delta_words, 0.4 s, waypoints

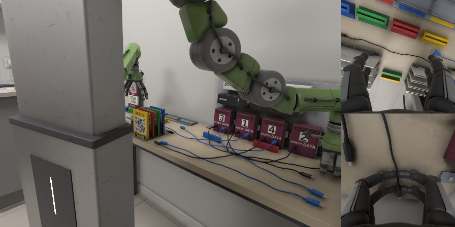R 551 369 633, 2 100 -1, 58 0 81, 0, tips 18 -8 131, 18 7 131, -18 13 130, -18 -13 130. L -206 224 1203, 0 100 2, 89 1 -46, 126, tips 18 74 147, 18 -74 147, -18 -74 147, -18 74 147. Base. Camera 367, 1 26 97, 100 -2 0

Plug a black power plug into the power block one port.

R down 2 tipaway 0t500521483i500470473m500469476r500531475 L right 0 B500500500
